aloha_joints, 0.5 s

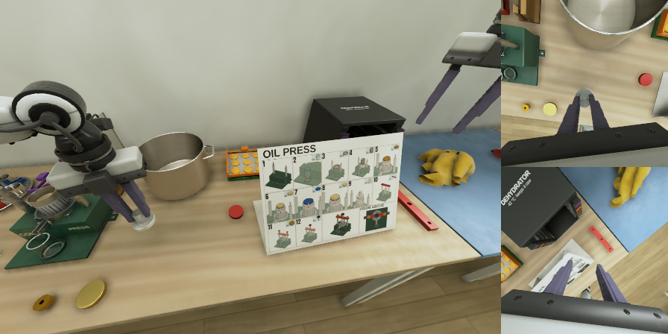R joints 120 47 -100 52 -82 112 -133, 524 -452 317, 0 0 -100, -68 -74 0, 58. L joints 111 64 -103 120 -79 90 -99, 383 273 150, 0 -1 -100, 42 -91 1, 23. Torso joints 405. Base. Head 0 41. Camera 154 0 501, 75 0 -66, 0 -100 0
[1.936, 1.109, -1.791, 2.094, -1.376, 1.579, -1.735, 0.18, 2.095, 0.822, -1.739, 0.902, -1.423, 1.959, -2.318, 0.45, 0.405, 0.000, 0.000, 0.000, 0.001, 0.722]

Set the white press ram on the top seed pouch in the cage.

[1.999, 1.353, -1.737, 1.948, -1.388, 1.769, -1.851, 0.14, 2.096, 0.821, -1.740, 0.900, -1.424, 1.960, -2.319, 0.45, 0.404, 0.000, 0.000, 0.000, 0.000, 0.722]
